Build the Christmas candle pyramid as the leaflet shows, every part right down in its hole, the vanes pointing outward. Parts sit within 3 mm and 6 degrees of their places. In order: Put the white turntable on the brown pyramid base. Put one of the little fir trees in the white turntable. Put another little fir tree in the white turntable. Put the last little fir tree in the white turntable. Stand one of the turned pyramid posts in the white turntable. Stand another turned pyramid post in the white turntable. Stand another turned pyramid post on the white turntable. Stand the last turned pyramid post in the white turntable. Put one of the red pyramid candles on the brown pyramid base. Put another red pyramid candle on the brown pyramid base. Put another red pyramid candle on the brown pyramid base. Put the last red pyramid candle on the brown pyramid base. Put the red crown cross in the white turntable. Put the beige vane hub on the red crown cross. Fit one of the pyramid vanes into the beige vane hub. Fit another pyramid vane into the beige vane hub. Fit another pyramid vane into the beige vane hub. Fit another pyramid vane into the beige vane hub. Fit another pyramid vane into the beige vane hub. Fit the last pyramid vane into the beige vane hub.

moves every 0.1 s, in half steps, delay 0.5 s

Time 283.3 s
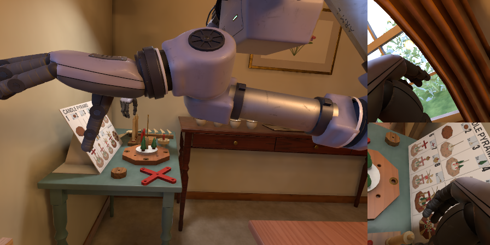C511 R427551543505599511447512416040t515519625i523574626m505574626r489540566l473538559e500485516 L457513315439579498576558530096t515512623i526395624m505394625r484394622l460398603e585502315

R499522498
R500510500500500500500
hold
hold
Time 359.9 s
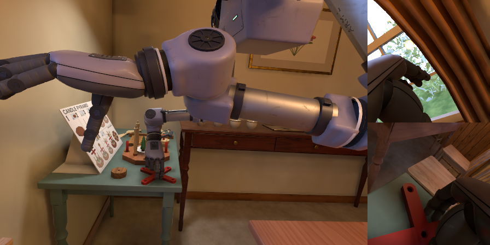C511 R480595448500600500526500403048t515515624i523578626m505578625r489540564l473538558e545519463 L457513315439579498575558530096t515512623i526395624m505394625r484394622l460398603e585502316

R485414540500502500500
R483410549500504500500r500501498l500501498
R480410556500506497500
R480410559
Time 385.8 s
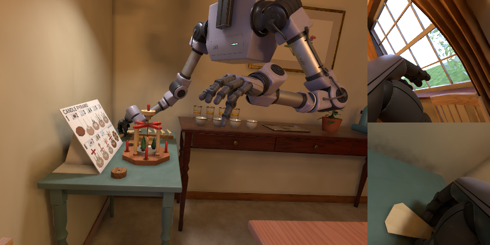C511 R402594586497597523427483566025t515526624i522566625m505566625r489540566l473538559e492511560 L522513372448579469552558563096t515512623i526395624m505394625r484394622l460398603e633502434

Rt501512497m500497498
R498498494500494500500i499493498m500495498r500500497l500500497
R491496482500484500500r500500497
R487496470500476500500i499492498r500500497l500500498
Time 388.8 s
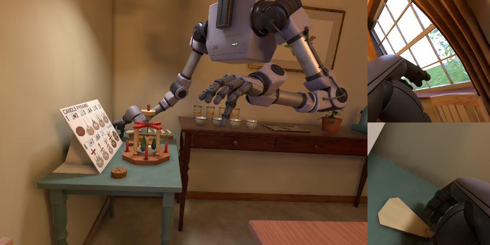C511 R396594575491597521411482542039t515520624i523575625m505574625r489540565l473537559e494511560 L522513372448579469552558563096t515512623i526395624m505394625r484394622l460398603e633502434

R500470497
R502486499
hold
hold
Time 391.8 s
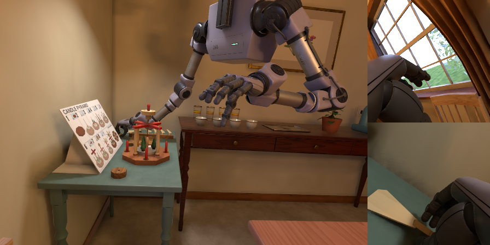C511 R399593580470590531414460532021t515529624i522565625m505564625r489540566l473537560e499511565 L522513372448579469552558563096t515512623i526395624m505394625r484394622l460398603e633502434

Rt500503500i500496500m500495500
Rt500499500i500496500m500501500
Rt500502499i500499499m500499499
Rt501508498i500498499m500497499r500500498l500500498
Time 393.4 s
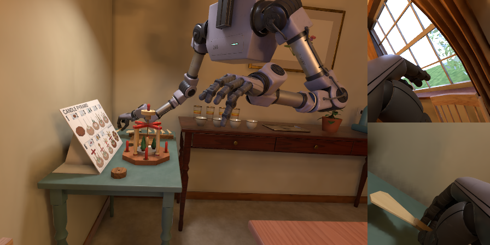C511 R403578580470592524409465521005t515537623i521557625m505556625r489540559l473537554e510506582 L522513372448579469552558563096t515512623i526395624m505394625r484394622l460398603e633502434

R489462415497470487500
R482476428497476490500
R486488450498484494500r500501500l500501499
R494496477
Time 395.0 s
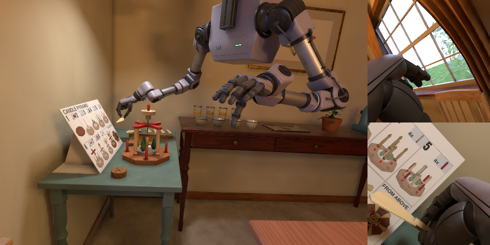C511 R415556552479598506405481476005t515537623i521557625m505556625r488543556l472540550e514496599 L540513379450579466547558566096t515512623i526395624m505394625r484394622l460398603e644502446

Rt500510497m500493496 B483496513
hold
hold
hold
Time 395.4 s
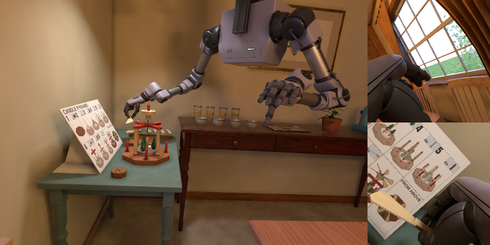C511 R424556553479598504408481466005t515537623i521557625m505556625r488543556l472540550e519496610 L566513393453579461541558570096t515512623i526395624m505394625r484394622l460398603e665502472

hold
hold
hold
R507480487500498500500
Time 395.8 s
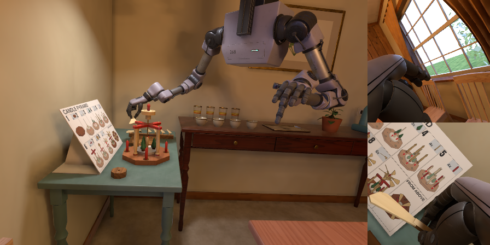C511 R426556553479598503409481464005t515537624i521557625m505556625r488543556l472540550e519496612 L571513396454579460539559571096t515512623i526395624m505394625r484394622l460398603e668502478

R516456472499494498500
R522434457498484494500
R527422446498472491500
R530416441499466488500
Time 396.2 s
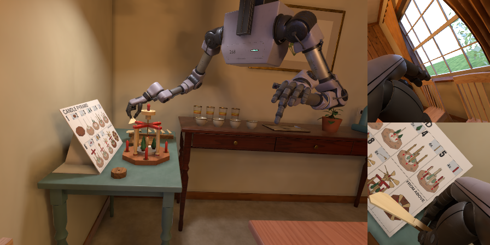C511 R426556553479598503409481464005t515537624i521557625m505556625r488543556l472540550e519496612 L571513395454579460539558571096t515512623i526395624m505394625r484394622l460398603e668502478

R532414437499464486500
R532416434499464486500
R535418427499464486500
R541430422500464487500
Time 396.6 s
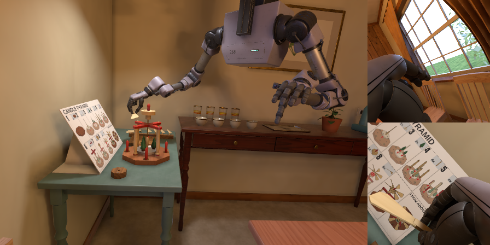C511 R430544544482598500413484454005t515537624i521557625m505555625r488543556l472540550e514489617 L571513396454579460539558571096t515512623i526395624m505394625r484394622l460398603e668502478

R550444418500464487500
R565460414502464486500
R573476418503464488500
R581492419503462488500
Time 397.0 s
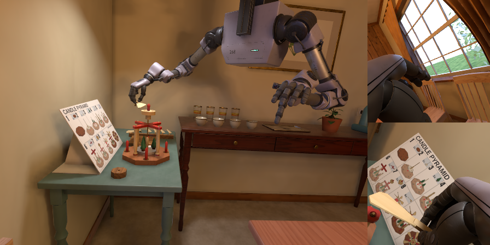C511 R437526530491600496426491433005t515537624i521557625m505555625r488543556l472540550e498472621 L571513396454579460539558571096t515512623i526395624m505394625r484394622l460398603e668502478

R577508427506464488500
R567528440507468489500
R550542456505474491500
R530548477504480492500
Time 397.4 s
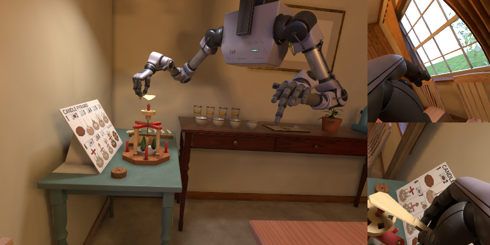C511 R450517513501600496445497416005t515536624i521557625m505555624r488543556l472540550e502495603 L571513396455579460539559571096t515512623i526395624m505394625r484394622l460398603e668503478

R510542490502488496500
R502528499
hold
R498502501500500500500
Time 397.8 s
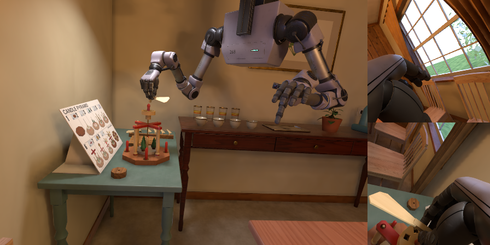C511 R465522500509600501466504406005t515536624i521557625m505555624r488543556l472540550e515514574 L571513395455579459539559571096t515512623i526395624m505394625r484394622l460398603e668503478

hold
hold
R500502500
R500504500502498499500
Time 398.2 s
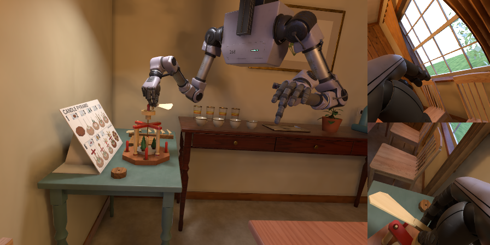C511 R466528499510599502472505404005t515536624i521557625m505555624r488543556l472540550e518516571 L571513396454579460539558571096t515512623i526395624m505394625r484394622l460398603e668502478

R498506501
R498506501
R498508501
R500510500
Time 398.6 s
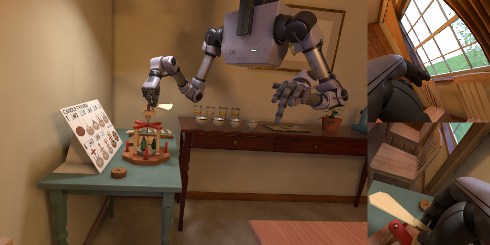C511 R466528499510599502472505404005t515536624i521557625m505555624r488543556l472540550e518515572 L571513396454579460539558571096t515512623i526395624m505394625r484394622l460398603e668502478

R500512500
R500512500
R500512500
R500512500
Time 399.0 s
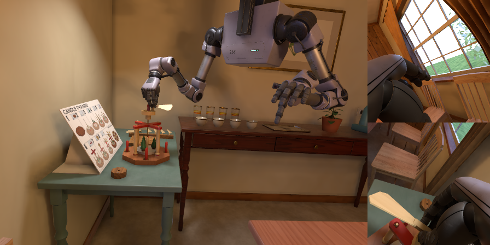C511 R466529500511599503473506404005t515536624i521557625m505555624r488543556l472540550e518515572 L571513396454579460539558571096t515512623i526395624m505394625r484394622l460398603e668502478

R500512500
R500510500
R500506500
hold
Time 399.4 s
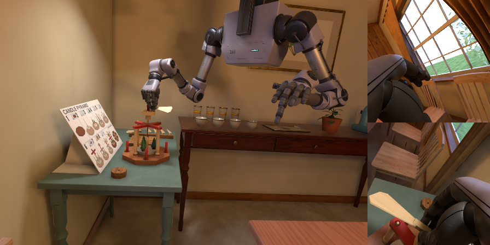C511 R466532499511599503473506404005t515536624i521557625m505555624r488543556l472540550e519516572 L571513396454579460539558571096t515512623i526395624m505394625r484394622l460398603e668502478

hold
R501502502t501506499i500497499m500497499
Rt500501500i500500501m500500501
Rt500499500i500501500m500501500
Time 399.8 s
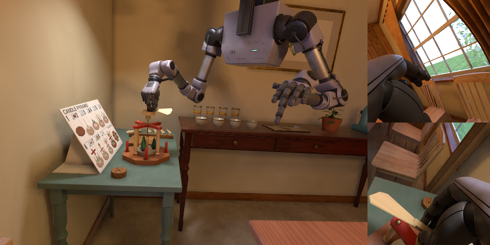C511 R466534499511599503473506404005t515536624i521557625m505555624r488543556l472540550e520516571 L571513396454579460539558571096t515512623i526395624m505394625r484394622l460398603e668502478

hold
Rt500500499i500501499m500502500
Rt500499500i500502500
Rt500495500i501505500m500507501
Rt500494500i501507500m500510501r500498505l500499504
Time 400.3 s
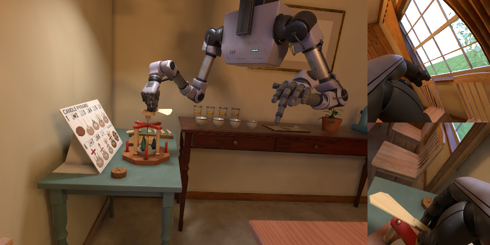C511 R466534499511599503473506404006t515535624i521557626m505555624r488543556l472540550e520516572 L571513396454579460539558571096t515512623i526395624m505394625r484394622l460398603e668502478

Rt500496500m500511501r500499505l501497505
Rm500510502r500499505l501498506
R500490500m500508502r500499505l500499505
R500470500r500499505
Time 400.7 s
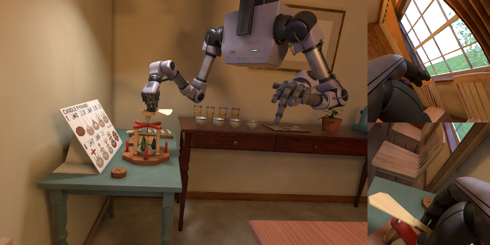C511 R466534500511599503473506404011t515533624i522560625m505557624r488543556l472540550e520516572 L571513396454579460539558571096t515512623i526395624m505394625r484394622l460398603e668502478

R498458504503498500500m500500501l500500502
R497458512504496499500m500496500
R493470531506496498500m500495499
R489484557509494498500
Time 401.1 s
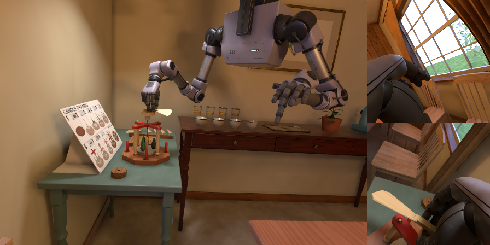C511 R466533500511599503473506404024t515529624i522566625m505569625r489541563l473537557e520516572 L571513396454579460539558571096t515512623i526395624m505394625r484394622l460398603e668502478

R485500578512490499500m500498500
R480512592514488499500
R475522598514488499500
R472530601516488498500
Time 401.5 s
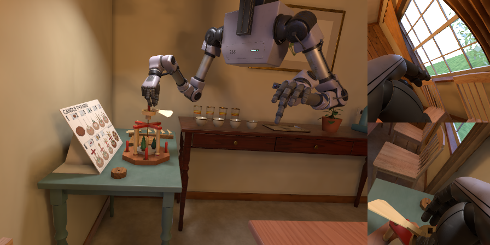C511 R465525503511599506474509404023t515529624i522566625m505567625r489540566l473537559e513513576 L571513395454579460539558571096t515512623i526395624m505394625r484394622l460398603e669502478

R470538595516488498500
R467544591516488500500
R467550587516488500500
R466554583516488500500
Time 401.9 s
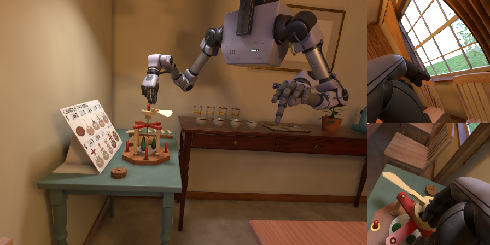C511 R461527522510598517482519403022t515529624i522566625m505565625r489540566l473537559e500492605 L571513396454579460539558571096t515512623i526395624m505394625r484394622l460398603e669502478

R466558583517486502500
R464558581515486503500
R463560580515488503500
R463560580517488502500
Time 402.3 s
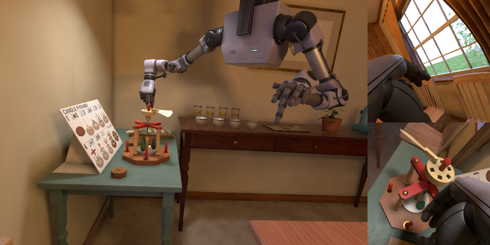C511 R455536541509595529491530405022t515529624i522566625m505565625r489540566l473537559e491467619 L571513396454579460539558571096t515512623i526395624m505394625r484394622l460398603e669502478

R465560578517488502500
R465560578517488505500
R463560582517486505500
R463560580517486505500
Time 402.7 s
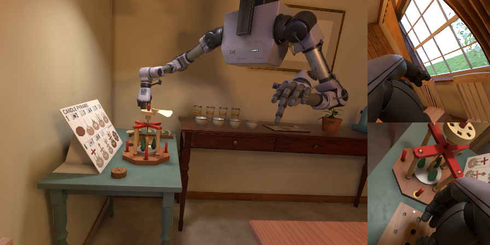C511 R447548559504591540499541409022t515529624i522566625m505565625r489540566l473537559e494469620 L571513396454579460539558571096t515512623i526395624m505394625r484394622l460398603e669502478

R463558580517488505500
R465558578518488506500
R463558580518486506500
R462560581518486506500
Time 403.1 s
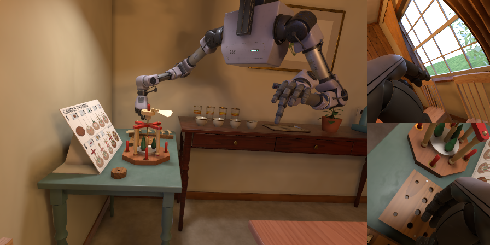C511 R439561577499586551506551414022t515529624i522566625m505565625r489540566l473537559e498480616 L571513396454579460539558571096t515512623i526395624m505394625r484394622l460398603e668502478

R464556577515488506500
R469550567513488507500
R475544553511492507500
R483536536
